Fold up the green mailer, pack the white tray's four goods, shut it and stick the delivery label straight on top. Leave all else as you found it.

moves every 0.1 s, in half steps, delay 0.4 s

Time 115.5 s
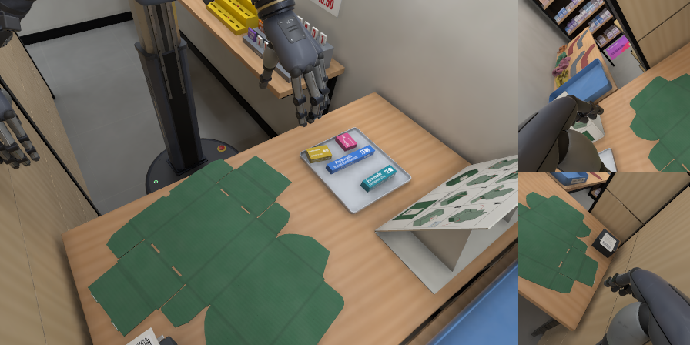C553 R390617353500600500561500421096t515488623i521606624m504606625r487607622l472604602e339604432 L516591357500600500439500579096t515512623i521394624m504394625r487393622l472396602e544557445

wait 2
L496504501500502502500
L489510502499506504500e501520504
L485514503497508504500e501532506
L483520505497510506500e500540508
L478524508497514507500e500552512
L476526510494516509500e499560516
L475526511492516511500e496568520
L479526514490514510500e495576527
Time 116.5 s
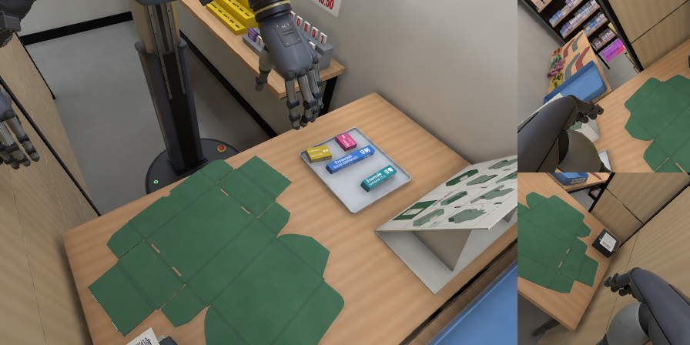C553 R390617353500600500561500421096t515488623i521606624m504606625r487607622l472604602e339604432 L513594358497600499444499583096t515512623i521394624m504394625r487393622l472396602e544563446

L484526517488514512500e490584533
L492524521486512511500e486588540
L501524525484508509500e481590547
L515524529482504507500e475590554
L526524534481500504500e472588562
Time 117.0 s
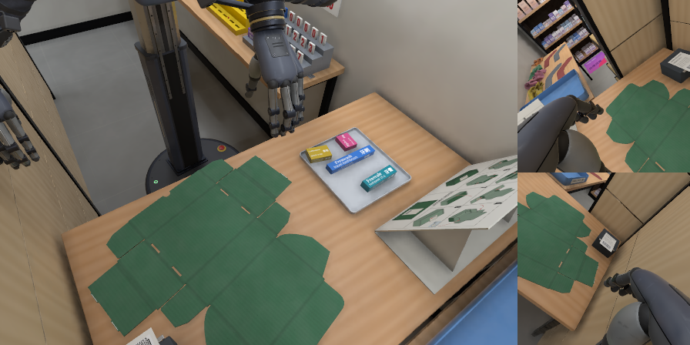C553 R390617353500600500561500421096t515488623i521606624m504606625r487607622l472604602e339604432 L507600361488599493455501589096t515512623i521394624m504394625r487393622l472396602e543578450

L537526542484496501500e466584569
L550528548484492499500e463578574
L558532556487488495500e460572578
L565534564489486492500e456564579
L570534571492484488500e456554581
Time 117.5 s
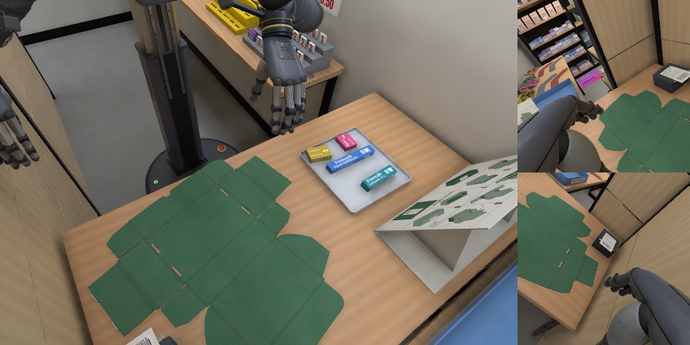C553 R390617353500600500561500421096t515488623i521606624m504606625r487607622l472604602e339604432 L511607369481595476458515590096t515512623i521394624m504394625r487393622l472396602e535607468

L571536577496482487500e456546581
L569534583499482484500e456536579
L565530584501482482500e457528575
L559528583505482483500e460522570
L554524580507482483500e463516562
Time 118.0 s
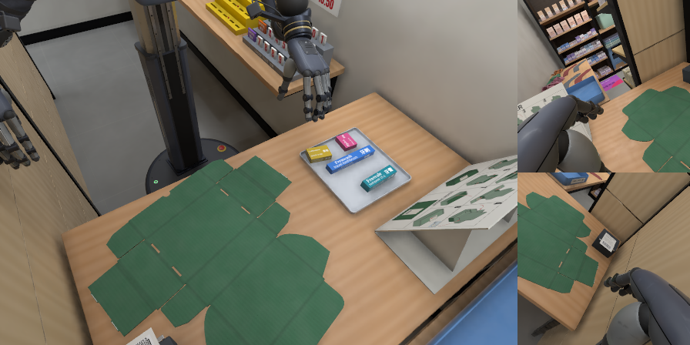C553 R390617353500600500561500421096t515488623i521606624m504606625r487607622l472604602e339604432 L530616387493593465448527581096t515512623i521394624m504394625r487393622l472396602e523624490

L545520574507486483500e469512555
L536516564507488485500e472508548
L530510553506490489500e479504537
L523506541506492491500e484500528
L513506527e488500518
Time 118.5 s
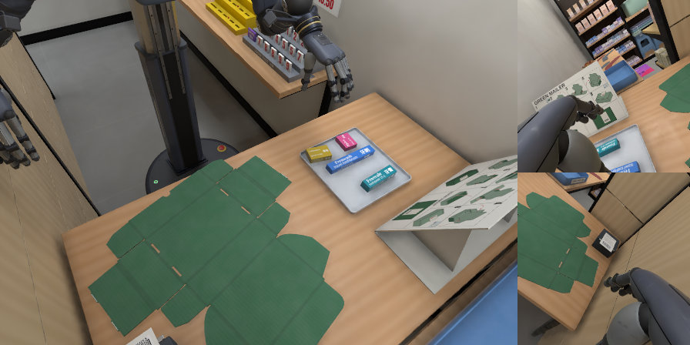C553 R390617353500600500561500421096t515488623i521606624m504606625r487607622l472604602e339604432 L547624410514594469441533574096t515512623i521394624m504394625r487393622l472396602e513630509

L506502513503498496500
hold
hold
hold
hold
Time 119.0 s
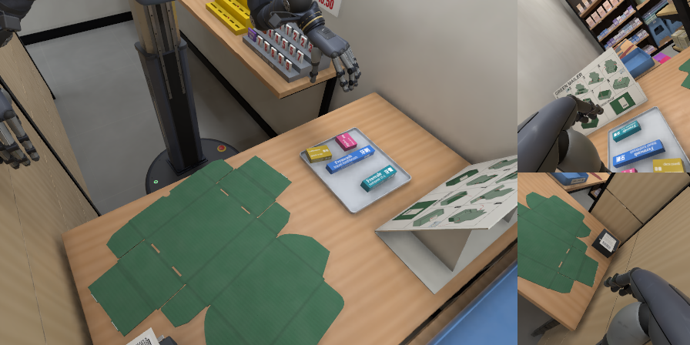C553 R390617353500600500561500421096t515488623i521606624m504606625r487607622l472604602e339604432 L552625420522594474439534571096t515512623i521394624m504394625r487393622l472396602e509630516

R542502492495498495500t500507501i500493501m500492500r500493500l500495503
R585506482491496492500t500512501i500488501m500488500r500488500l500491505
R600508477490496490500t500512501i500487501m500488500r500488500l501491504
R602508477488496489500t500512500i500489500m500488500r500488500l501490504
R600506479488494489500t500512500i500489500m500488500r500488500l500492503
R598506480488494489500t500512500i500490500m500488500r500488500l500487502
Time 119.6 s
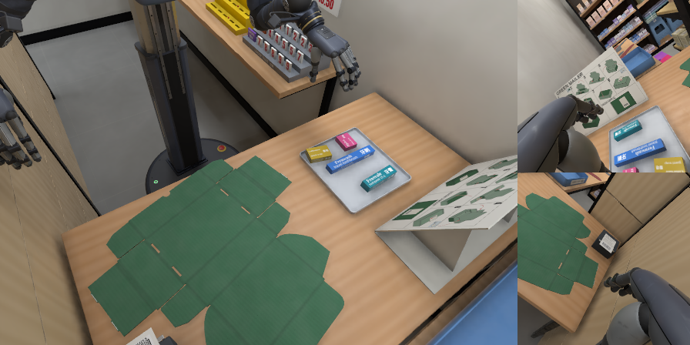C553 R393617352502600499562498421096t515490624i521603625m504604625r487605622l472603603e340605431 L552625420523594474439534571096t515512623i521394624m504394625r487393622l472396602e509630516

R598508480488496488500t500512500i500489500m500488500r500488500l500487500
R600508479488496488500t500511500i500488500m500488500r500488500l500490499
R600508479490494490500t500509500i500488500m500488500r500488500l500490500e564534464
R600508479490494490500t500509500i500487500m500488500r500488500l500488500
R600508479488496488500t500510500i500487500m500488500r500488500l500488500
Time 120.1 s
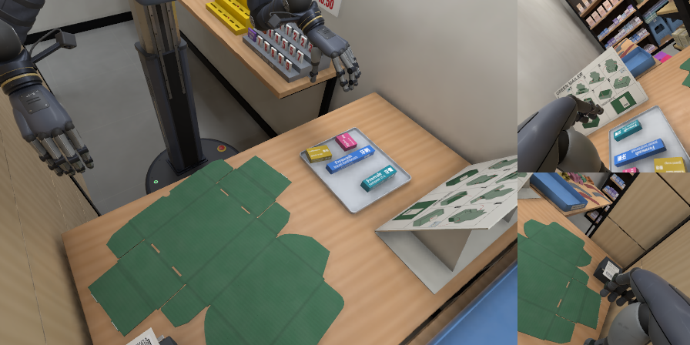C553 R424619345512599488565483426055t515512624i521582626m504582625r488582622l473583610e350611416 L552625420523594474439534571096t515512623i521394624m504394625r487393622l472396602e509630516

R600506479488496488500t500510500i500493500m500492500r500494500l500490500
R600508479488496489500t500510500i500494500m500494500r500494500l500495500
R600508477488496489500t500503499i500495499m500498499l500497500
R598508478488494488500t501512496i500490497m500494498
R598508478488494488500t500502499i500498499m500499499
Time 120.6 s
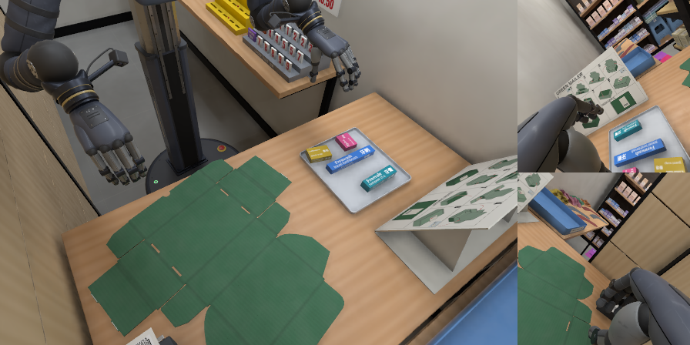C553 R452621339523595479565469431019t515527625i521562626m504562626r487563622l472565609e369619407 L552625420523594474439534571096t515512623i521394624m504394625r487393622l472396602e509630516

R598510478490496490500t501509498i500497499m500498500
R598510478490496490500t501513495i499495498m500497499
R600510479488496488500t501514495i499493498
R600510479488496488500t499493502i500504501m500502501
R598510478488496489500t500492504
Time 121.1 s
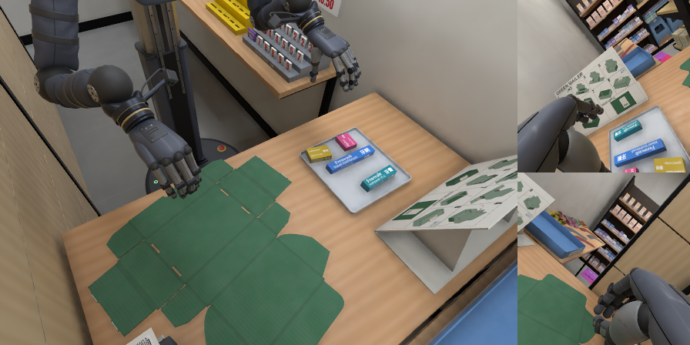C553 R480623332533590470565456438002t516538623i521554624m504556624r487558622l472560609e390624403 L552625420523594474439534571096t515512623i521394624m504394625r487393622l472396602e509630516

R592508479490496490500t500493503
R556506486e537490487
R517502495e508494491
Re498500500
hold
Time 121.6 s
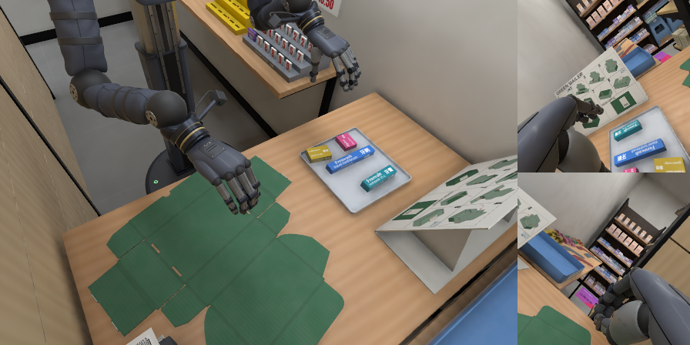C553 R505625327542583463563444445002t515539623i521556625m504556625r488558622l472560609e407623401 L552625420523594474439534571096t515512623i521394624m504394625r487393622l472396602e509630516

hold
R502502500498500500500
B500500496
L500500500 B500500484
B500500467
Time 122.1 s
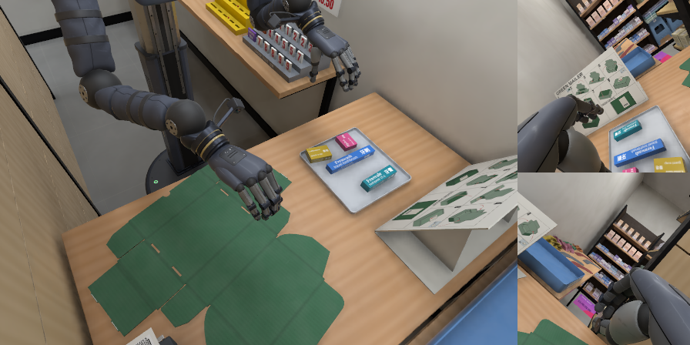C553 R512626325544581462562442447006t515536624i521557625m504557625r488558622l472560609e412622399 L552625420523594474439534571096t515512623i521394624m504394625r487393622l472396602e509630516

R494500497 L496500497 B500500452
R492500497 B500500441
B500500435
B500500434
B500500439
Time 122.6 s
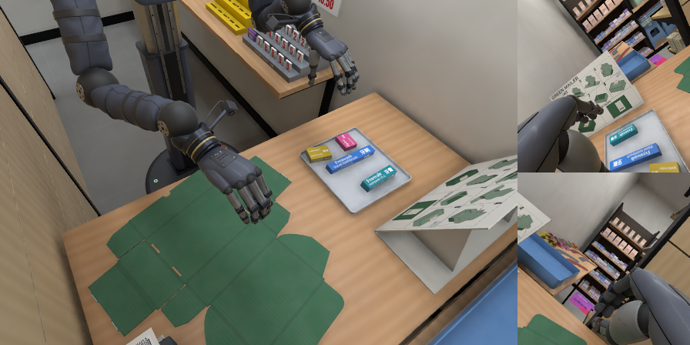C553 R505626322543581459559441445006t515536624i521557625m504557625r488558622l472560609e408622401 L549625415521594473442534574096t515512623i521394624m504394625r487393622l472396602e510630512

B500500447
B500500460
B500500476
R504500501 B502500492
R506500501 L505500503 B512500500
